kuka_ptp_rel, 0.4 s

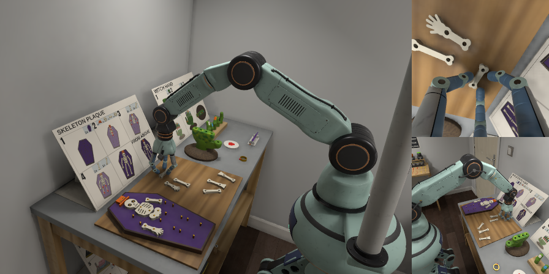R joints 2 52 75 0 46 7, 589 -26 33, 0 0 -100, 99 -17 0, 31, tips 0 -23 147, 21 12 147, -20 12 147. Torso joints 278. Base. Camera 152 803 695, 28 -84 -47, -92 -37 11

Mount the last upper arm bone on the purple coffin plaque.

PTP_REL {A1 -0.02, A2 1.01, A3 -0.31, A4 0.00, A5 -0.69, A6 0.01}
